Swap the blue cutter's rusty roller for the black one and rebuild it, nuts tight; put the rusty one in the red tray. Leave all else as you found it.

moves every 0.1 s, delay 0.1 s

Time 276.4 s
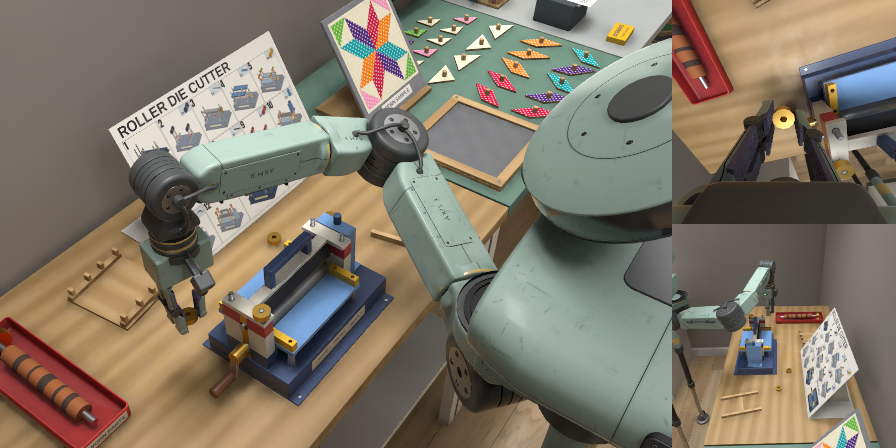C543 R451713432500600500572500569025e526673479

R528479512500446500500e526493505
R527486512500450499500e522504507
R520498509500464499500e517505506
R510509505500480499500e513498502
R503509501500492499500
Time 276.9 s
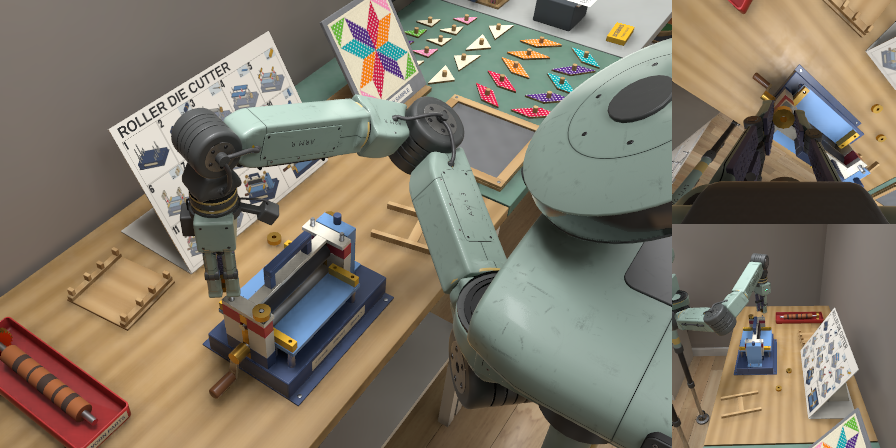C543 R465704438500600500488500599025e539671482

R500503500500498500500
hold
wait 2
R500501501
R501502501
R501504501
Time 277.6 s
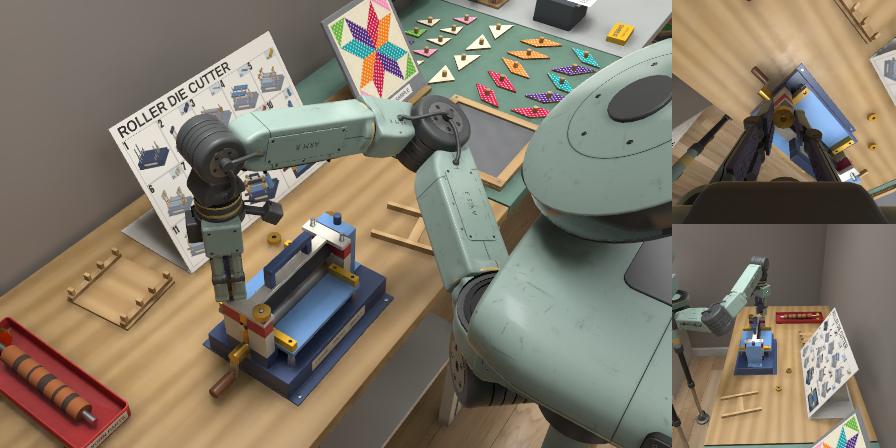C543 R466706439500600500481500598025e541671482

R500505500
R500505500
R500505500
R500505500
R500504500
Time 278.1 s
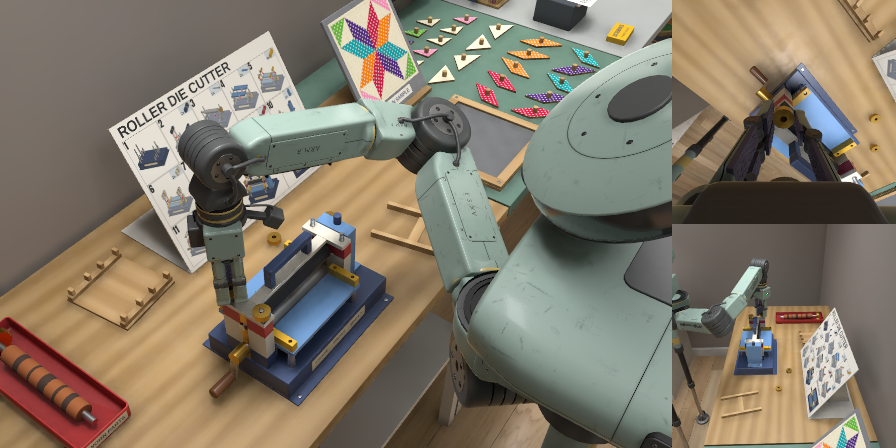C543 R466709439500600500481500598025e541672483

R500502500
R500500500
hold
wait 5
R500500500500504500500
R500500500500525500500
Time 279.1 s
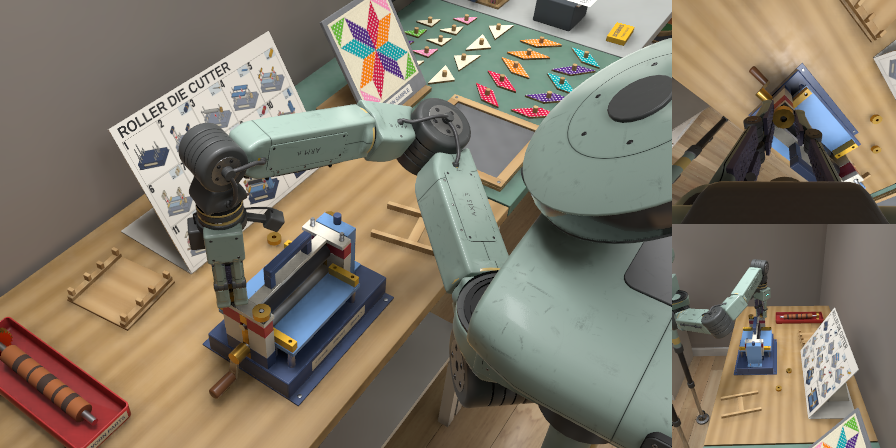C543 R466710439500600500481500598025e541673483

R499500500500547500500
R499500500501557500500
R499500500501559500500
R499500500500559500500e505487495
R499500500500559501500e500501500
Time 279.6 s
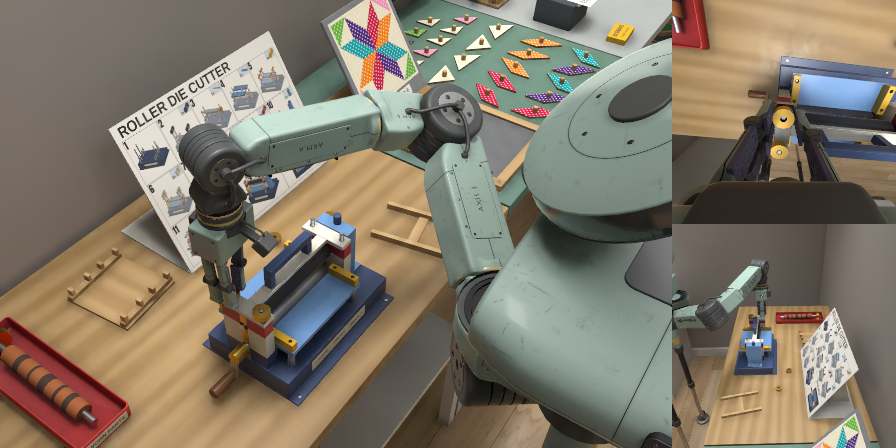C543 R466710439501600500559500581025e545663480

R499500501500560501500e501500500
R499500501500558500500e501498499
R499500501501558500500e499502501
R499500501501559500500e499502501
R500500501500560500500e500501501
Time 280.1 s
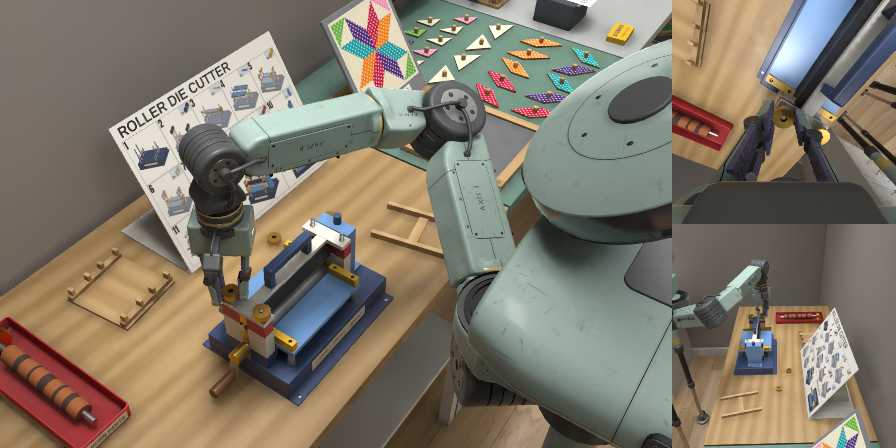C543 R466710439500600500599500483025e545663480

R500500501500559500500e500500500
R500500501501560500500e501498499
R500500501501559500500e500501500
R500500501500559500500e500500500
R501500501500558500500e501497499
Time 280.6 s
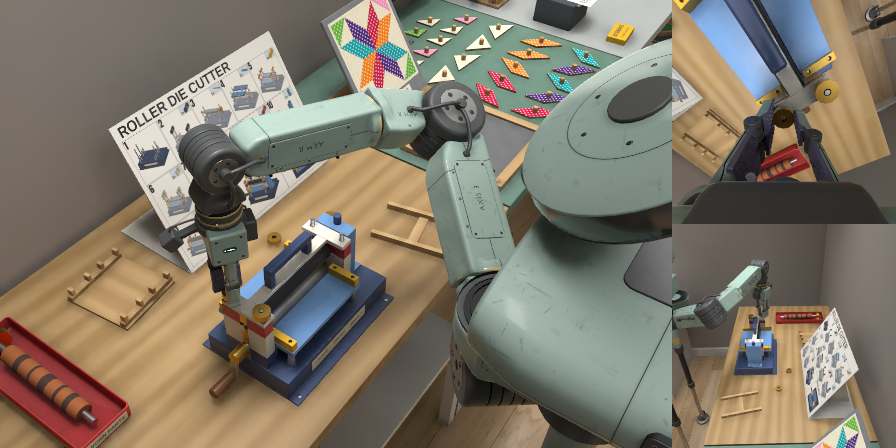C543 R466710439500600500526500403025e545663480

R501500501500559500500e500501501
R501500500500559500500e500500500
R501500500500559500500e500498499
R501500500500559500500e498502500
R501500500500558499500e498504501
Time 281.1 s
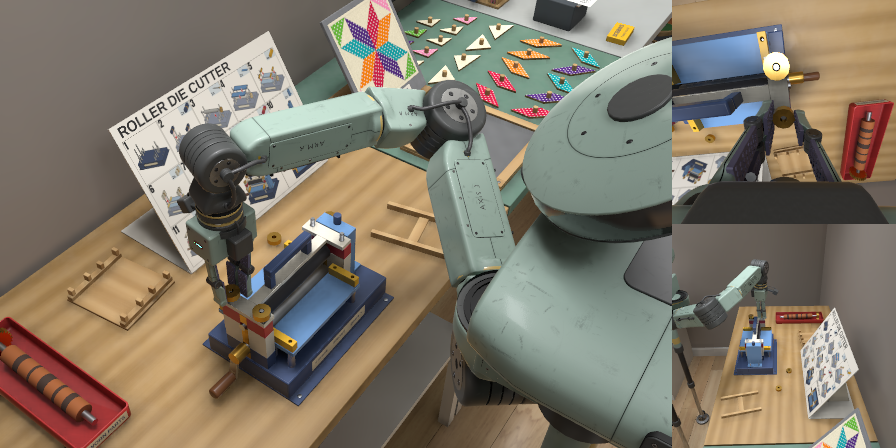C543 R465710439499600500424500435025e545662480

R501500500500558500500e500500500
R501500500500559500500e500500500
R500500499500555500500e501496499
R500500499500534500500
R500500499499512500500
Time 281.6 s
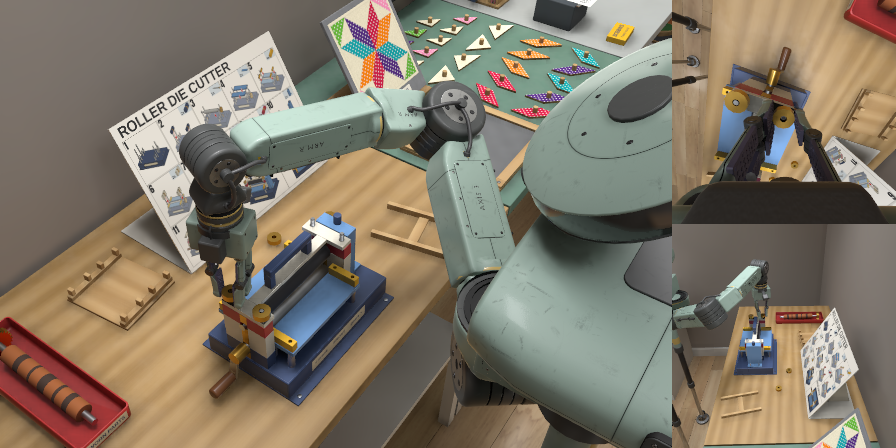C543 R466710439500600500407500537025e545662480

hold
hold
R500500499500500500510
R500500499500500500508
hold
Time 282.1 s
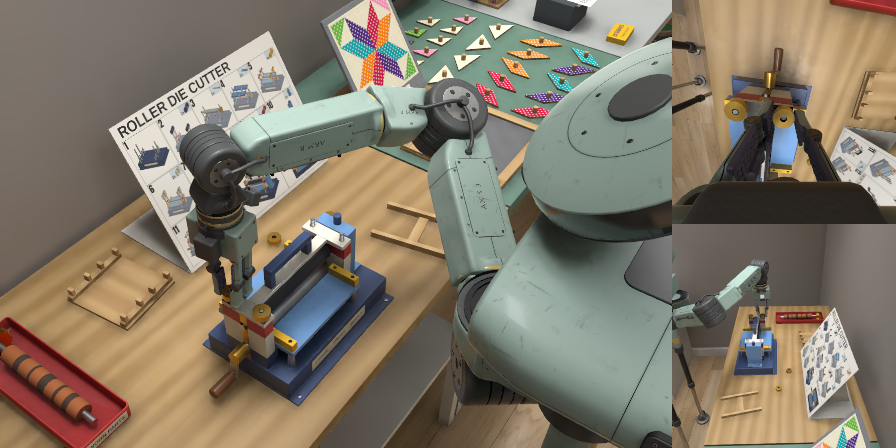C543 R466710439500600500412500547026e546661479

hold
R500500500500486500500
R500500500500462500500
R500500500500446500500e490526509
R500500500500441500500
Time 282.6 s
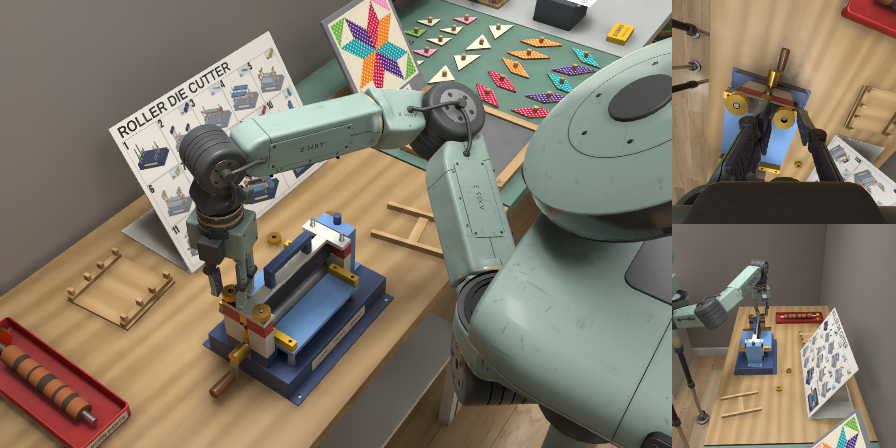C543 R466710439500600500402500522033e544664481

R500501500500441500500e494514504
R500501500500442500500e497505501
R500500500501442500500e500500500
R500500500500441500500e499499499
R500500500500442499500e499500500
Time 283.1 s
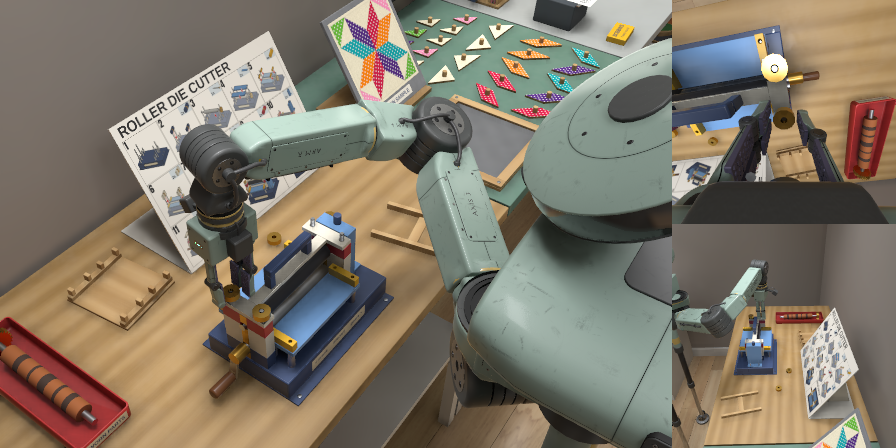C543 R466710439500600500438500422033e541672483

R500500500500442500500e501499500
R500500500500441500500e499503501
R500500500500441500500e501499500
R499500500500441500500e500500500
R500499500500440500500e500500500
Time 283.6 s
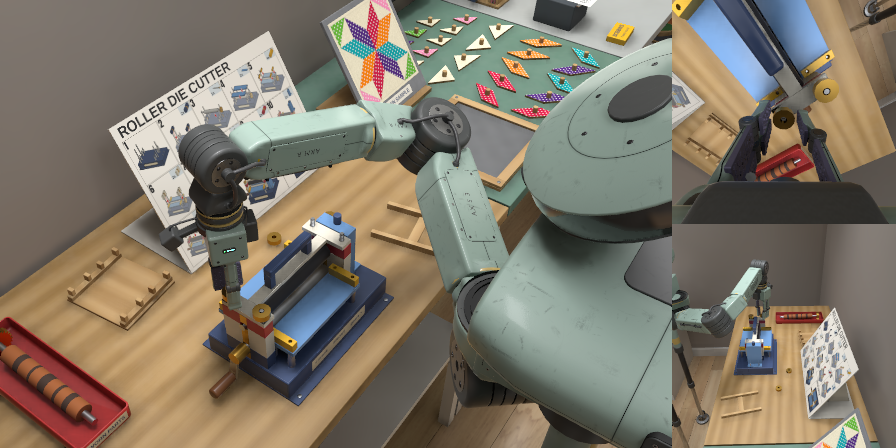C543 R466710439500600500542500409033e541672483

R500500500500440500500e501499500
R500500500500441500500e500500500
R500500500500442500500e501499500
R500500500500441500500e499501500
R500500500500440500500e501499500
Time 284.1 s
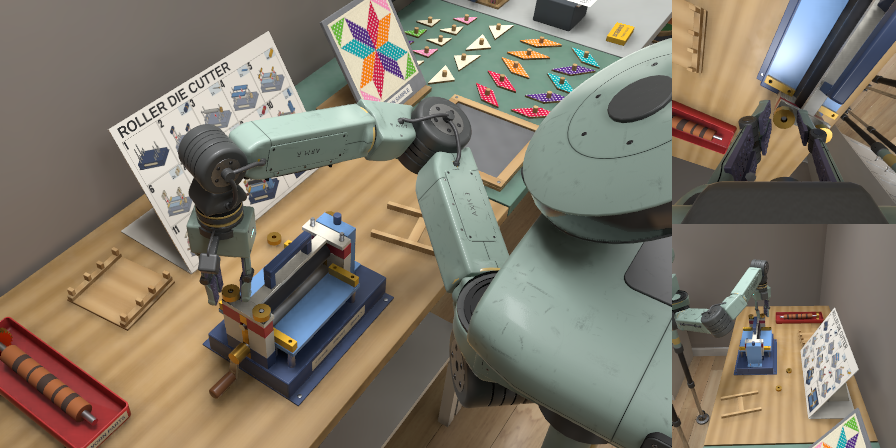C543 R466710439500600500600500499033e541672483

R500500500500442500500e500500500
R500500501500441500500e500500500
R500500500500441500500e500500500
R500500500500441500500e498502500
R500500500500440500500e497505501
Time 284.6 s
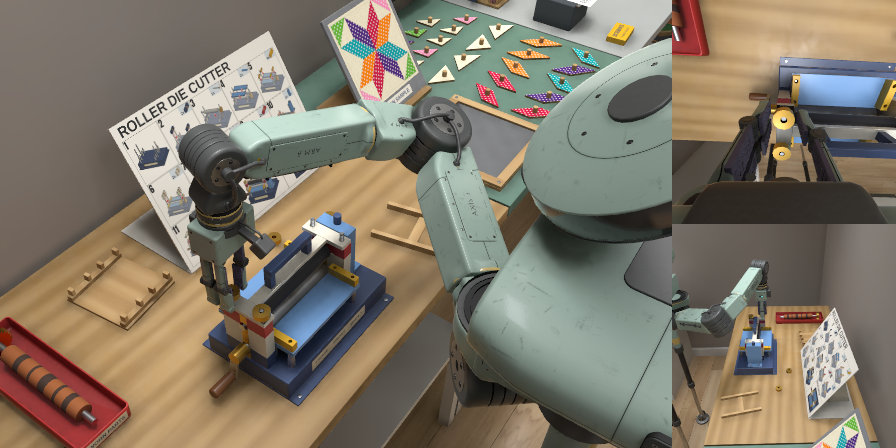C543 R466710439500600500544500590033e541672483

R500500500500455500500e500499500
R500500500500478500500
hold
hold
hold
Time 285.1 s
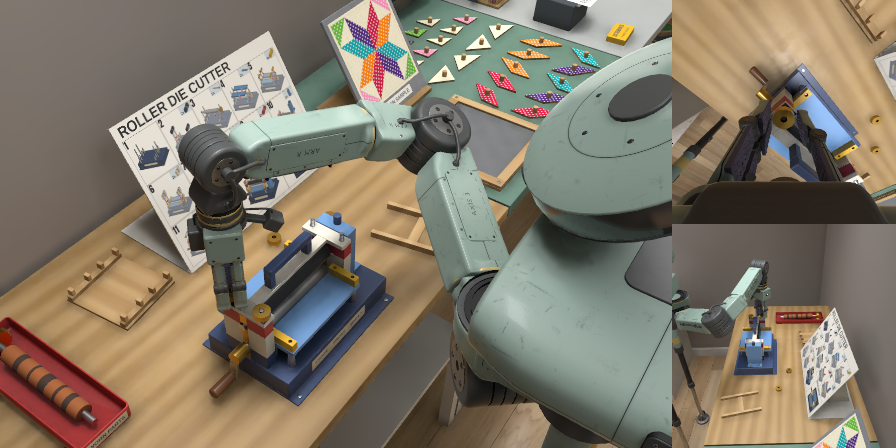C543 R466710439500600500481500598033e541672483

R500500500500500500488
hold
hold
hold
hold
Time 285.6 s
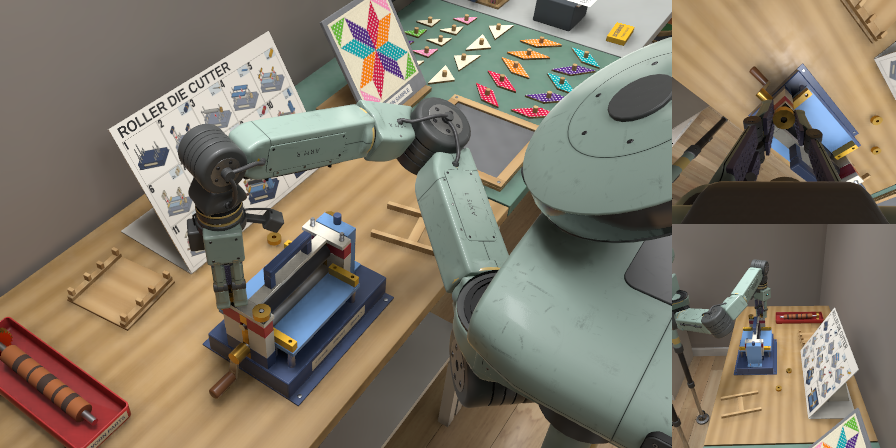C543 R466710439500600500481500598026e541672483

hold
R500500500501514500500
R500500500501538500500e508481494
R500500500500553500500
R500500500500557500500
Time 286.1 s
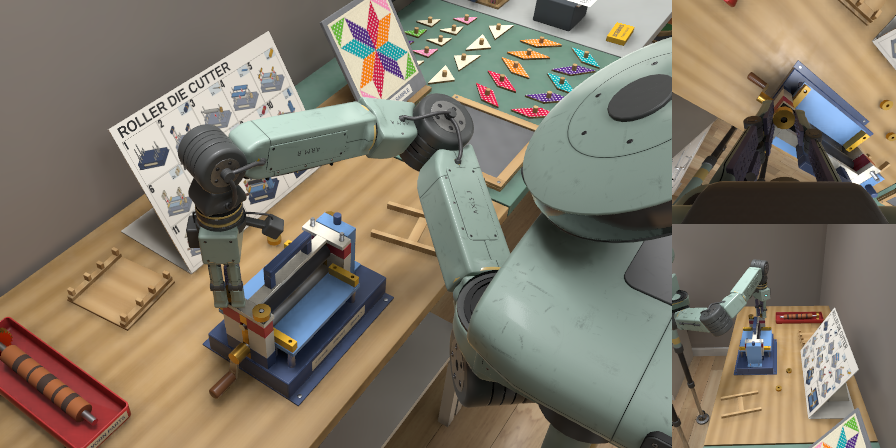C543 R466710439500600500508500600025e542669482

R500500500500559500500e505486495
R500500500500558500500e500500500
R500500500500560500500e500502501
R500500500500558500500e500501501
R500500500500558500500e500500500
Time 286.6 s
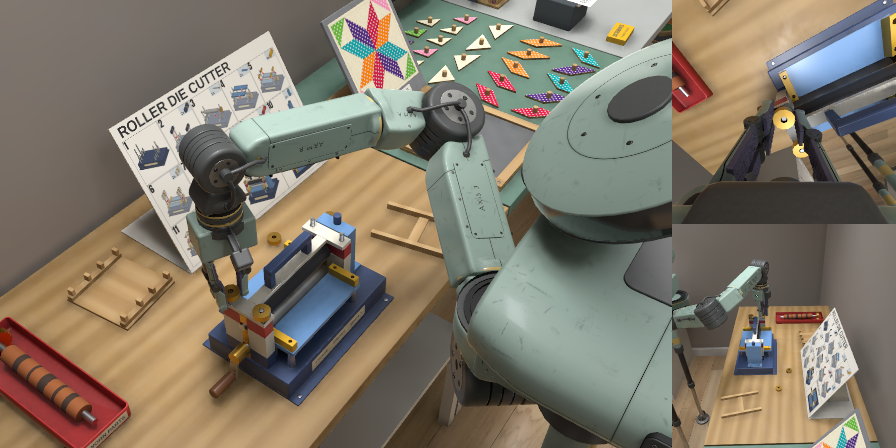C543 R466710439500600500593500537025e545663480

R500500500500558500500e501498499
R500500500500560500500e499501500
R500500500500560500500e500500500
R500500500500560500500e500498499
R500500500500559500500e499502501
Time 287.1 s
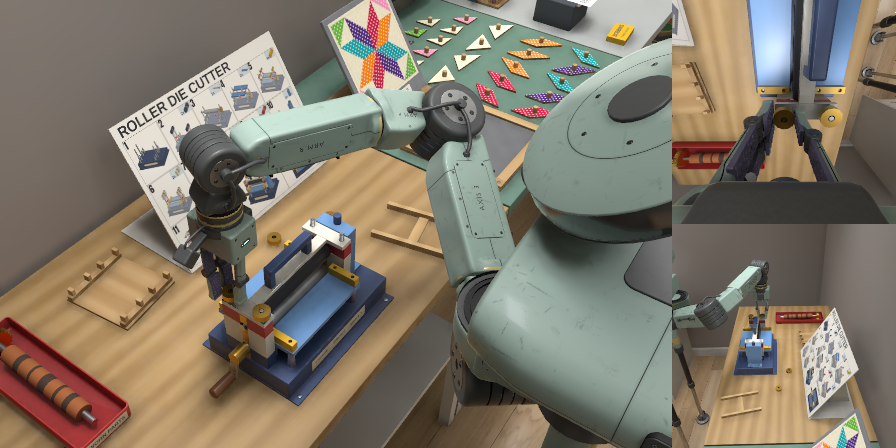C543 R466710439500600500574500433025e545663480

R500500500500558500500e500499500
R500500500500559500500e500498499
R500500500500560500500e499503501
R500500500500559500500e500499499
R500500500500560500500e500498499
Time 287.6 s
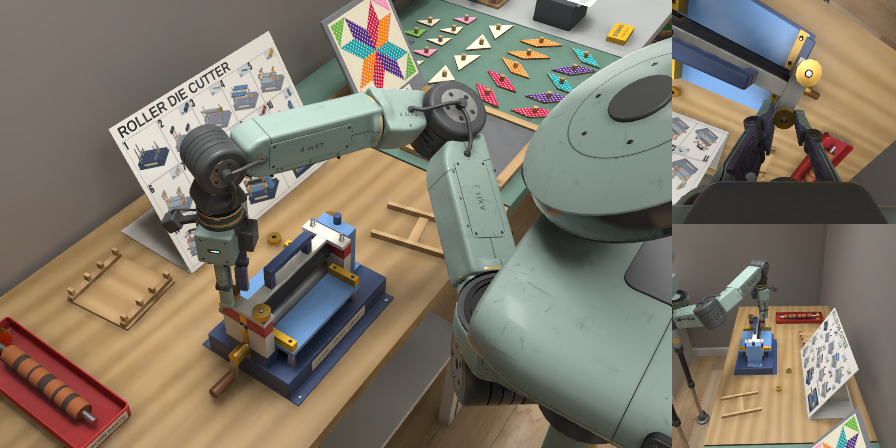C543 R466710439500600500472500404025e545663480

R500500500500558500500e499502501
R500500500500560500500e499501500
R500500500500559500500e499501500
R500500500500560500500e499501500
R500500500500560500500e501497499
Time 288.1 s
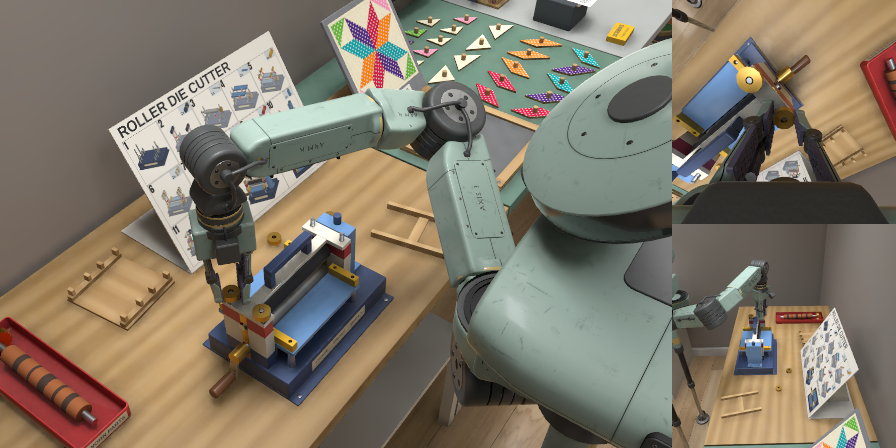C543 R466710439500600500401500483025e545663480

R500500500500545500500
R500500500500523500500
hold
hold
R500500500500499500510
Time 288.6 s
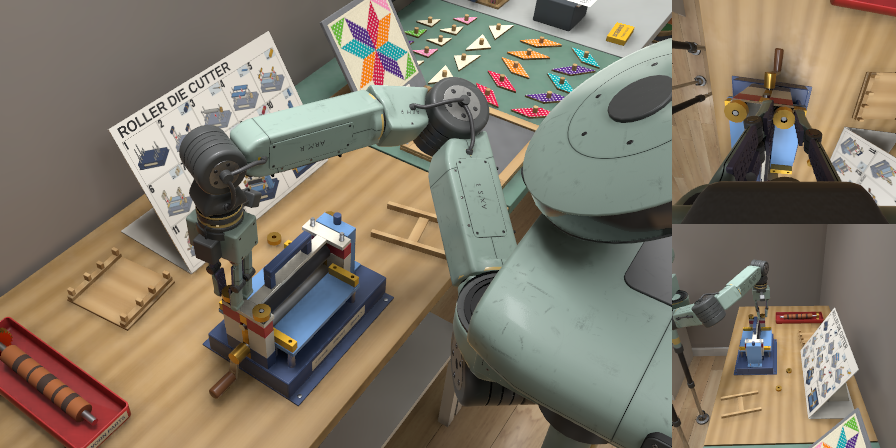C543 R466710439500600500412500547025e546661479

R500500500500500500507
R500500500500500500500
hold
R500500500500496500500
R500500500500475500500
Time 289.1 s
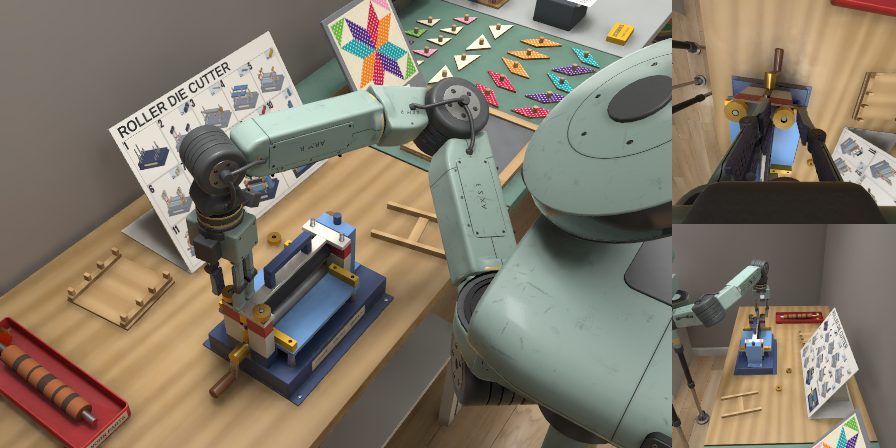C543 R466710439500600500411500546033e546661479

R500500500500453500500e491523509
R500500500500443500500
R500500500500441500500
R500500500500441500500e495511503
R500501500500441500500e498502500
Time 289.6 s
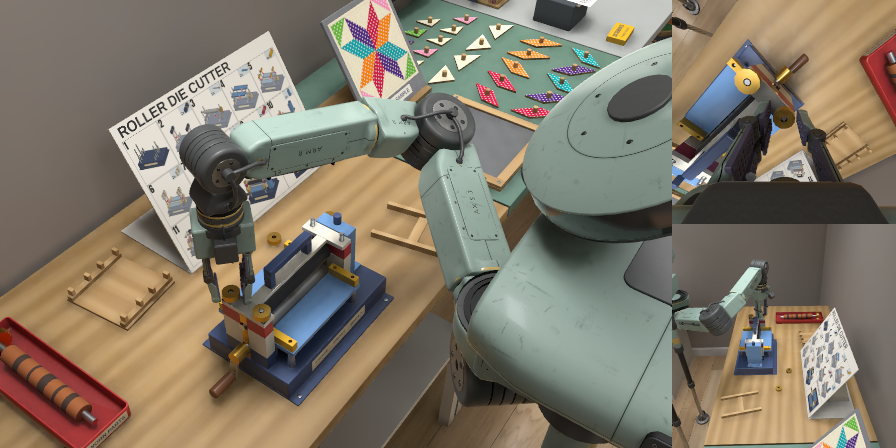C543 R466710439500600500405500467033e542671483

R500500500500441500500e499501500
R500500500500440500500e500500500
R500500500500441500500e499501500
R500500500500441500500e500498499
R500500500500441500500e499501500
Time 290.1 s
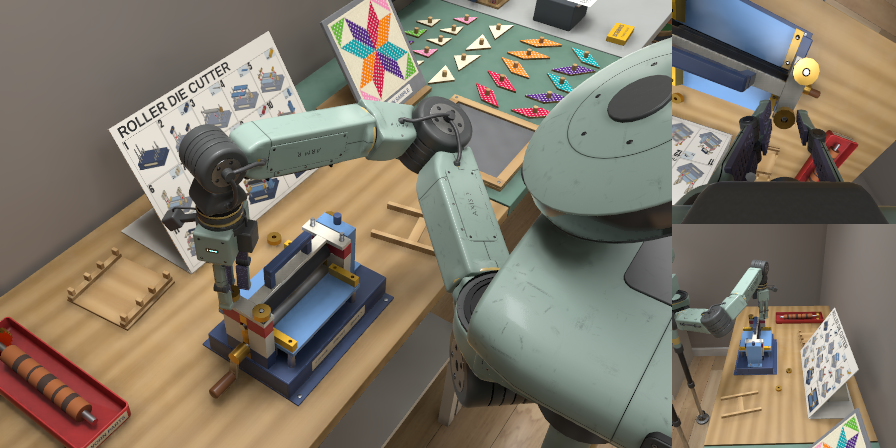C543 R466710439500600500488500401033e541672483

R500500500500442500500e500499500
R500500500500440500500e500499500
R500500500500441500500e500500500
R500500500500440500500e501499500
R500500500500442500500e499501500
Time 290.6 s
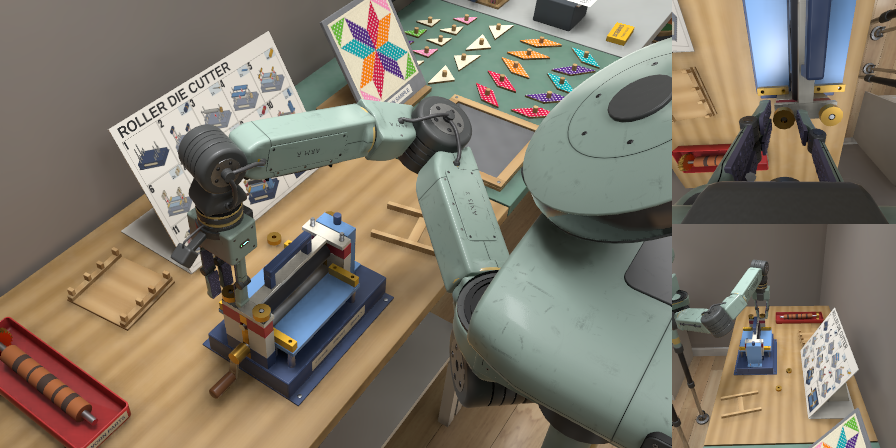C543 R466710439500600500585500447033e541672483

R500500500500442500500e500500500
R500500500500442500500e500500500
R500500500500440500500e500500500
R500500500500440500500e501499500
R500500500500441500500e499501500
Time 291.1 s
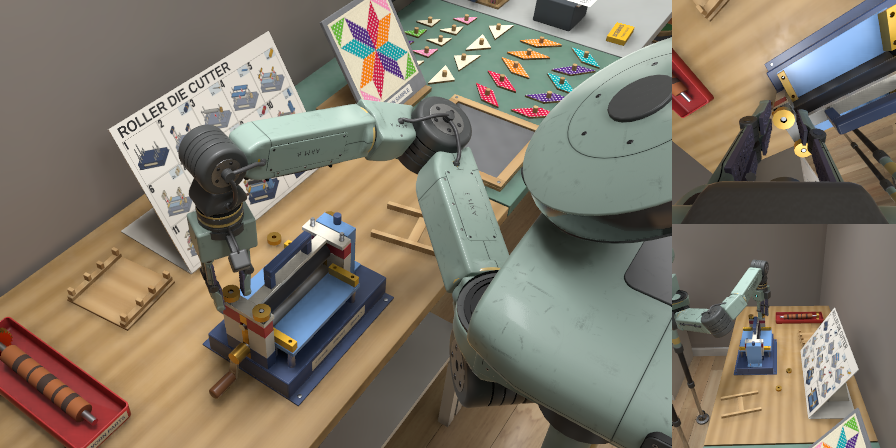C543 R466710439500600500585500553033e541672483

R500500500500442500500e500498499
R500500500500441500500e498504501
R500500500500444500500
R500500500500466500500
hold
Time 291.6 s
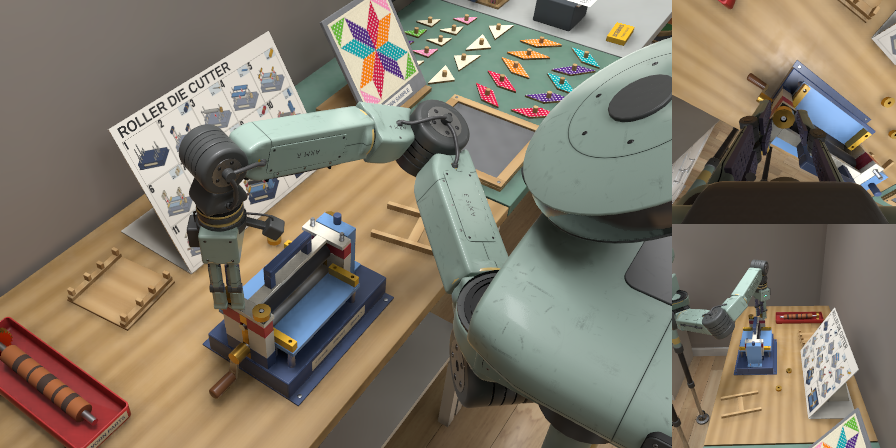C543 R466710439500600500491500600033e540675484

R500500500
hold
R500500500500500500500
R500500500
R500500500500500500489
hold
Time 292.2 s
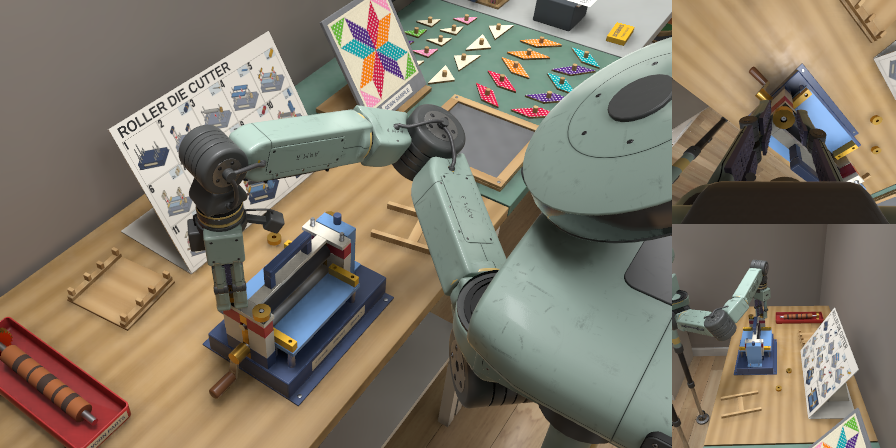C543 R466710439500600500481500598033e539676484

hold
hold
hold
hold
R500500500500513500500
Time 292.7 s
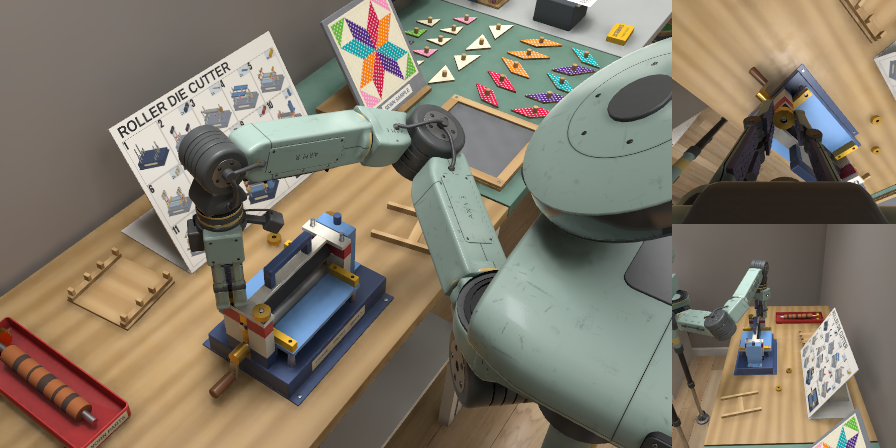C543 R466710439500600500481500598026e539676484

R500500500500537500500
R500500500500554500500e511476494
R500500500500558500500
R500500500500559500500
R500500500500558500500e506484494
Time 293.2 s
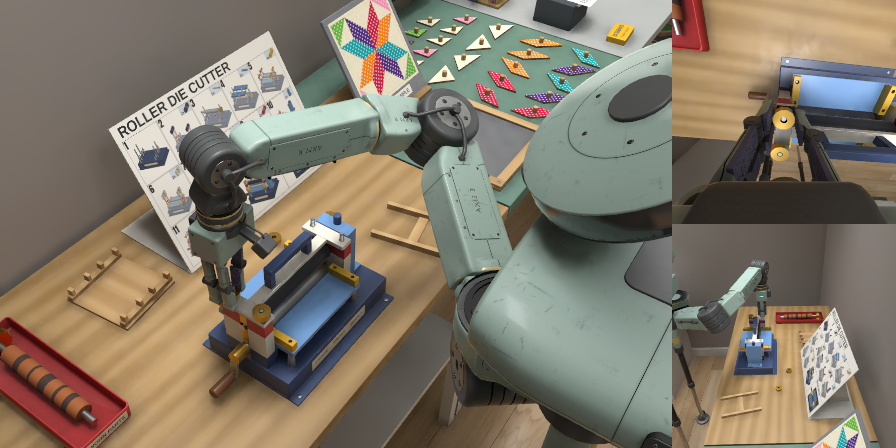C543 R466710439500600500559500581026e543667482

R500500500500559500500e503492497
R500500500500559500500e502499500
R500500500500560500500e498504501
R500500500500560500500e500500500
R500500500500560500500e500499500
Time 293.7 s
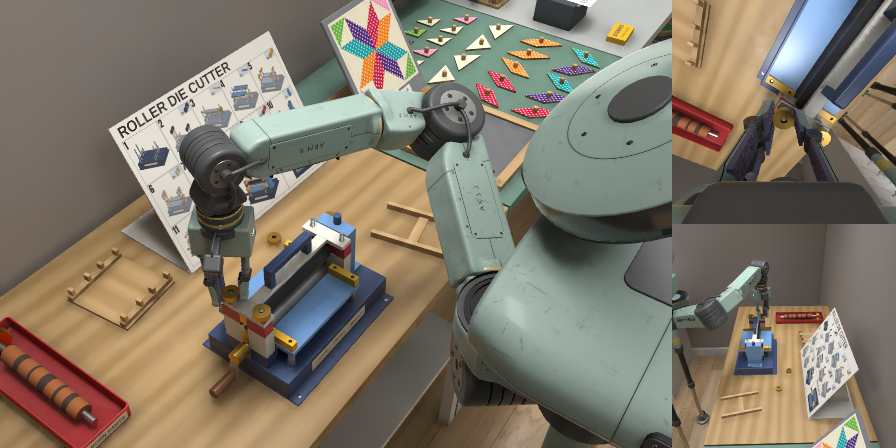C543 R466710439500600500599500483026e545664480

R500500500500560500500e499502501
R500500500500558500500e500498499
R500500500500559500500e500499499
R500500500500560500500e499503501
R500500500500558500500e500499499
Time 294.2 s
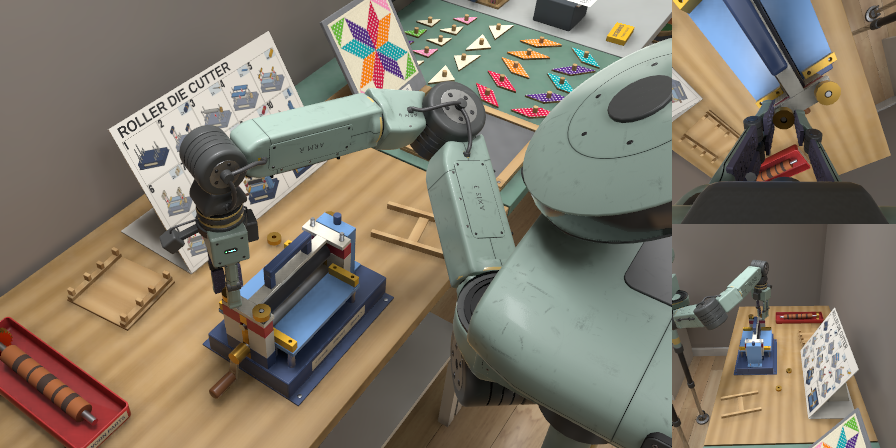C543 R466710439500600500527500404026e545663480

R500500500500559500500e500499500
R500500500500560500500e499501500
R500500500500558500500e500500500
R500500501500558500500e500500500
R500500501500559500500e501499500
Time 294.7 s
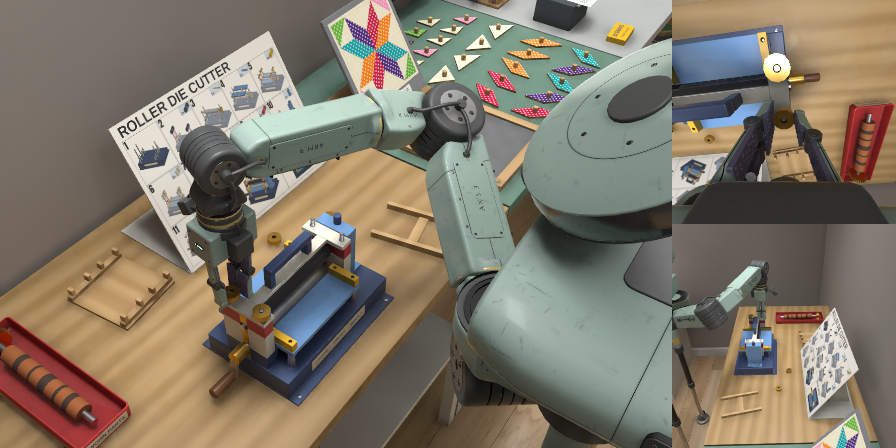C543 R466711439500600500425500434026e545663480

R500500501500559500500e500500500
R500500500500558500500e500500500
R500500500500558500500e501496498
R500500500500546500500
R500500500500522500500
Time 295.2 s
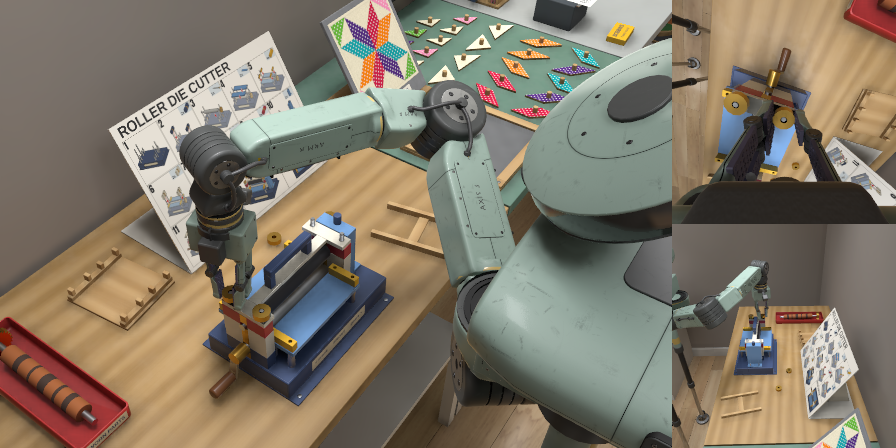C543 R466711439500600500407500536026e545662480

hold
hold
R500500500500499500510
R500500500500499500507
hold
